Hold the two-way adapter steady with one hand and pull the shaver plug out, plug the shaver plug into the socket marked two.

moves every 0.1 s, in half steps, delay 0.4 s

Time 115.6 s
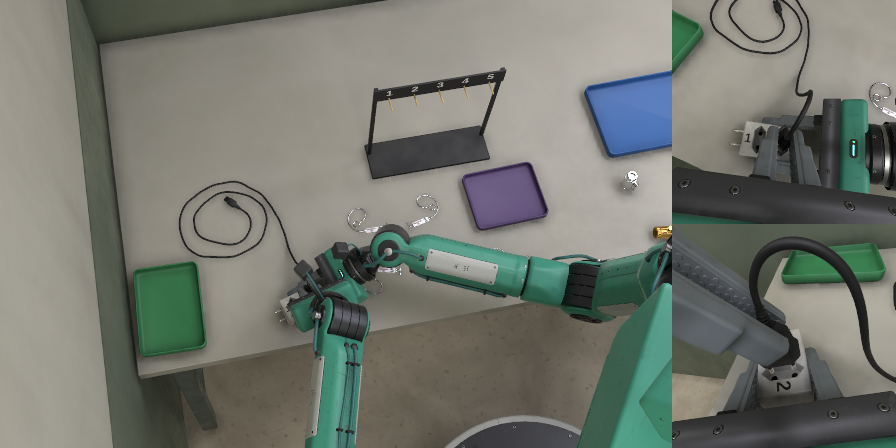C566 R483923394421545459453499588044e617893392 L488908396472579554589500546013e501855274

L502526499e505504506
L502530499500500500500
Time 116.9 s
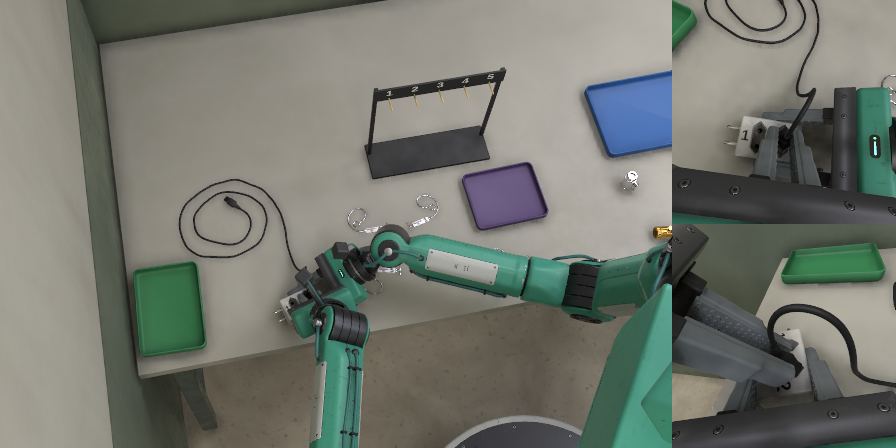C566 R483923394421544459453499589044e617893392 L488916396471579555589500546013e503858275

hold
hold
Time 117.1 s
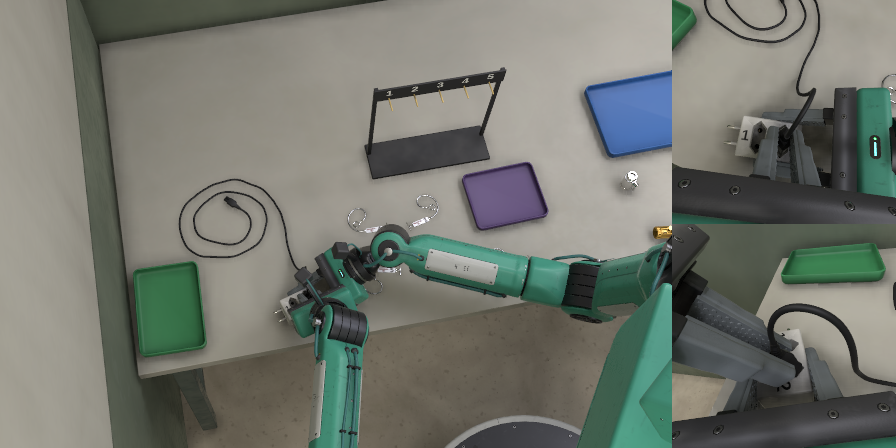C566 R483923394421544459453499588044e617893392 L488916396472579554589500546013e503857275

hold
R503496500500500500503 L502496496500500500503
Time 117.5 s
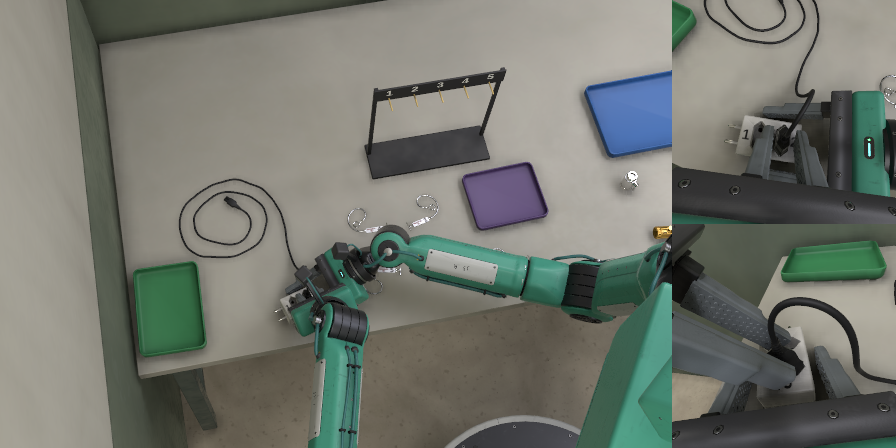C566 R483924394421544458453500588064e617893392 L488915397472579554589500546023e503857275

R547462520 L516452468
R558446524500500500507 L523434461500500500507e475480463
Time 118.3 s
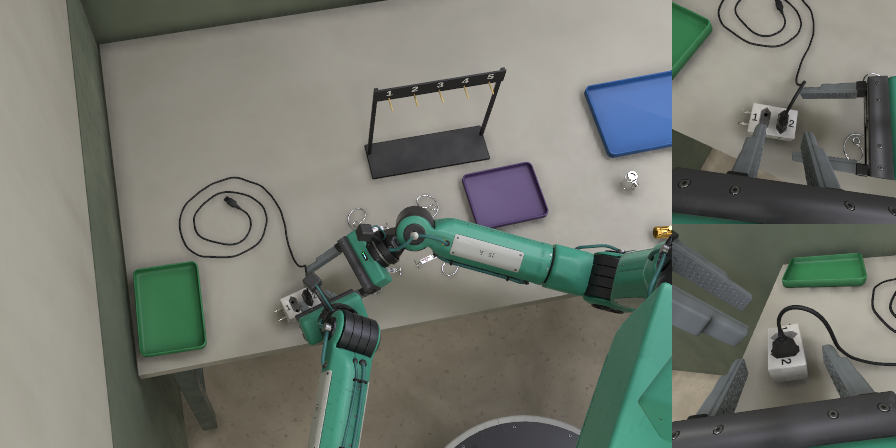C566 R495913400420544459454499589080e629892398 L493901388472579554589500547038e498853266

hold
R500498497
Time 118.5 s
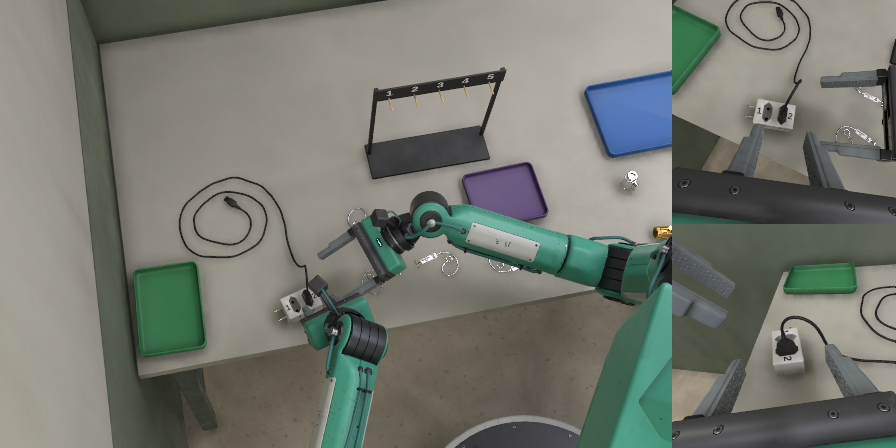C566 R500904403420545459454499589085e634891401 L495892384472579554589500546043e496851262

hold
hold
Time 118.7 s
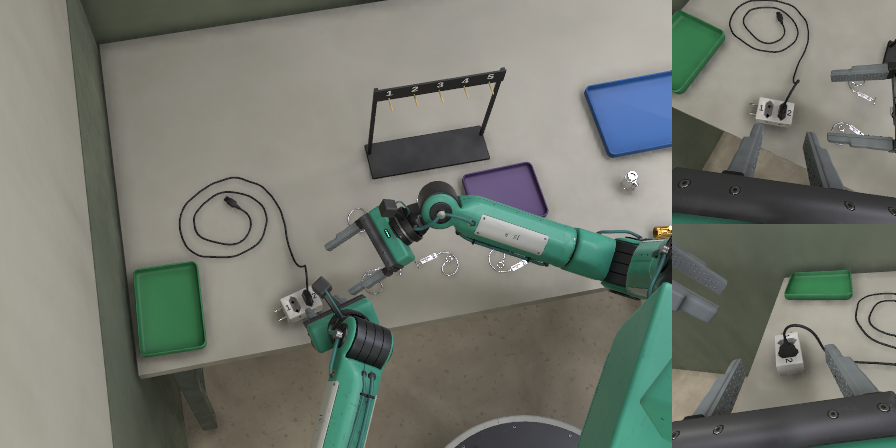C566 R503899404420544459454499589085e636890403 L496888381472579554589500546043e494849261

hold
R502498496
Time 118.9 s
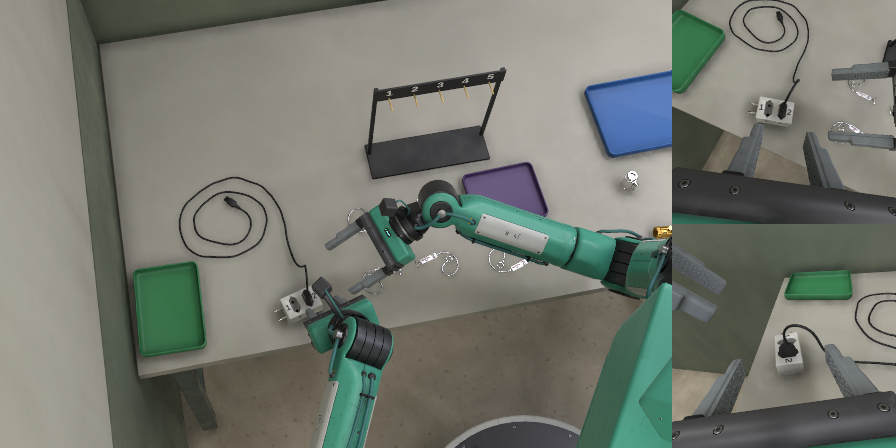C566 R502899404420544459454499589085e636890403 L496888382472579554589500546043e494849261

hold
hold
hold
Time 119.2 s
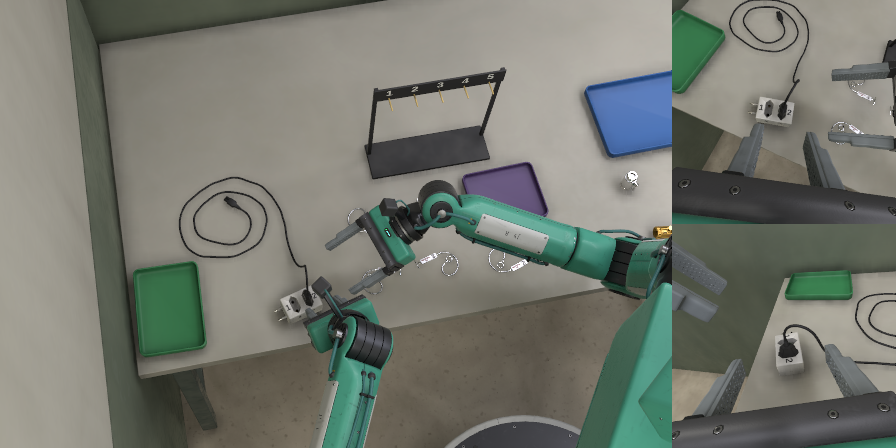C566 R503899404420544459453499589085e636890403 L496888382472579554589500546043e494849261

hold
hold
hold
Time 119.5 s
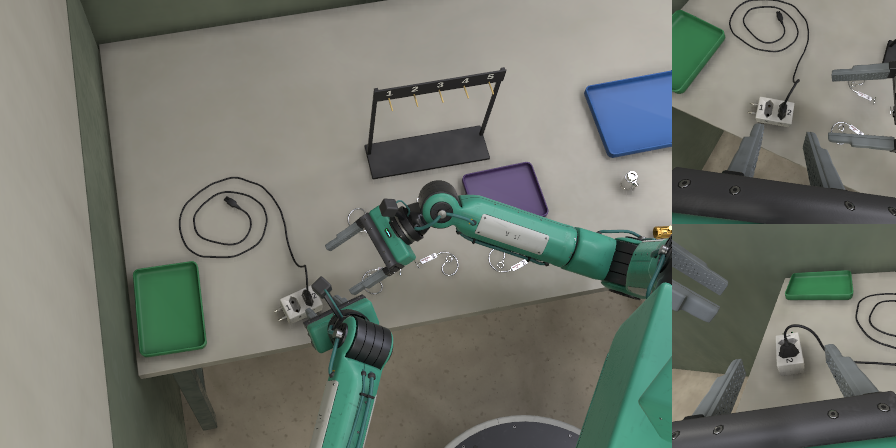C566 R503899404420544459453499589085e636890403 L496888382472580554589500546043e494849261

hold
hold
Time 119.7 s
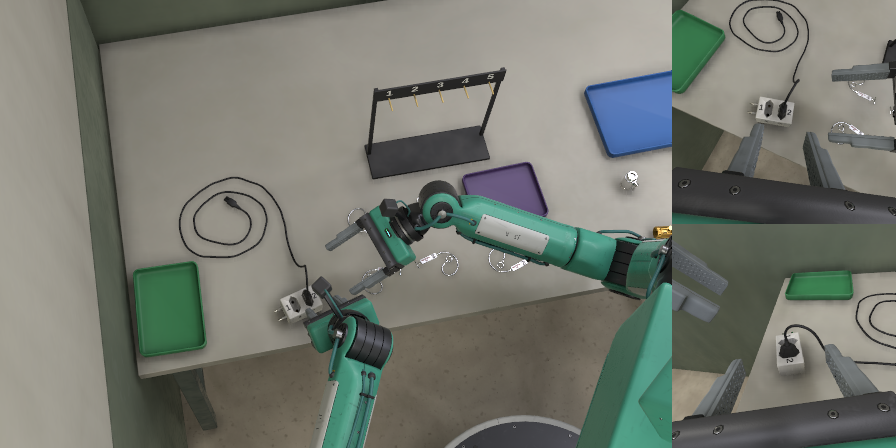C566 R503899404420544459453499589085e636890403 L496888382472579554589500546043e494849261

hold
hold
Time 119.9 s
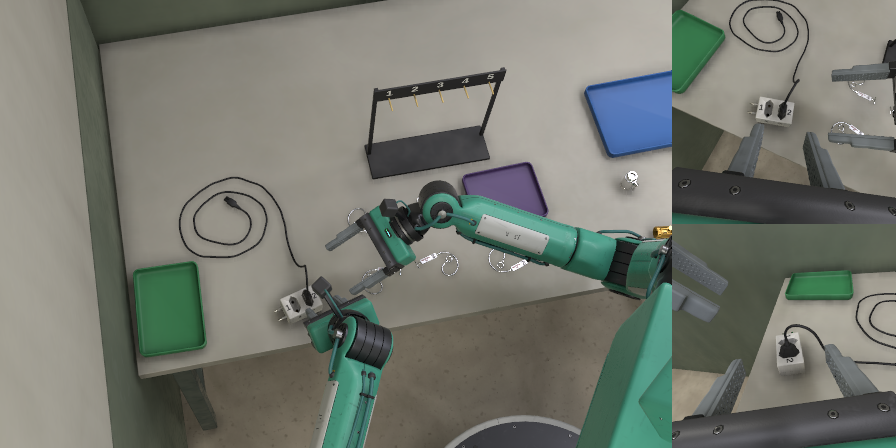C566 R503899404420544459453499589085e636890403 L496888382472579554589500546043e494849261

hold
hold
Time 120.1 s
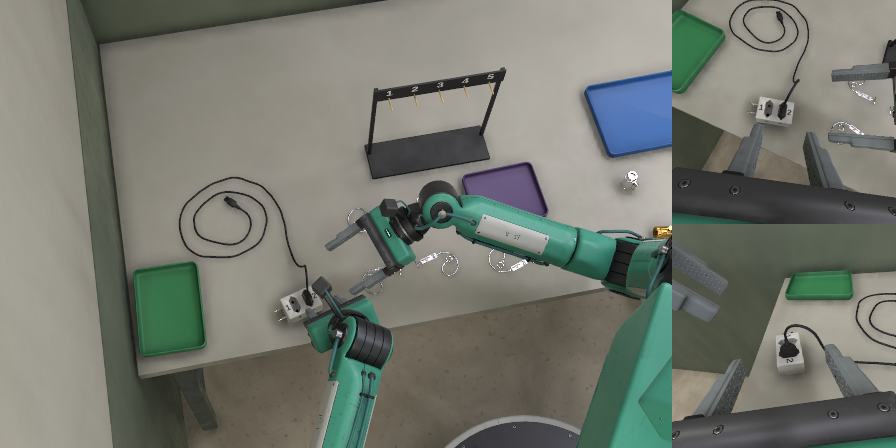C566 R503899404420544459453499589085e636890403 L496888382472579554589500546043e494849261

done
